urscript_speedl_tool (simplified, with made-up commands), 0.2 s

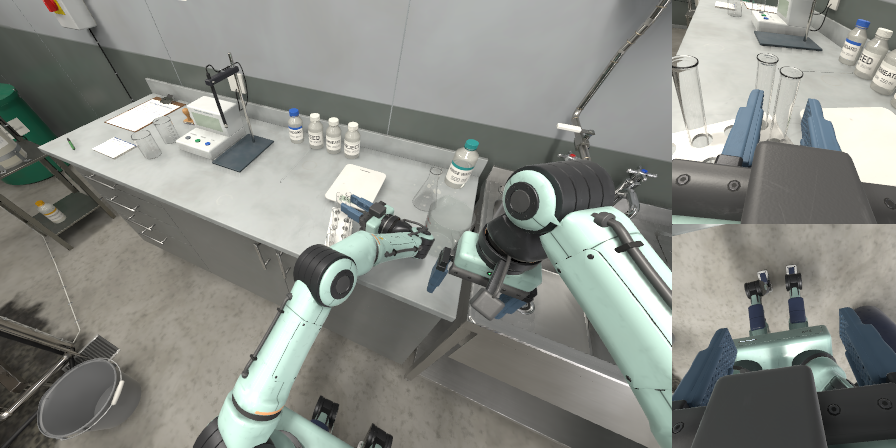R 213 398 183, 0 100 0, 91 0 -42, 94. L 41 538 532, -74 5 67, 67 0 74, 36. Camera 655, 0 76 65, 100 0 0

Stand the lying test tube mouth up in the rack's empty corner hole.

right: speedl(in_tool([0.000, 0.000, 0.000, 0.00, 0.00, 0.00]), a=5)
right: rq_move(0)
left: speedl(in_tool([0.000, 0.000, 0.000, 0.00, 0.00, 0.00]), a=5)
left: rq_move(157)
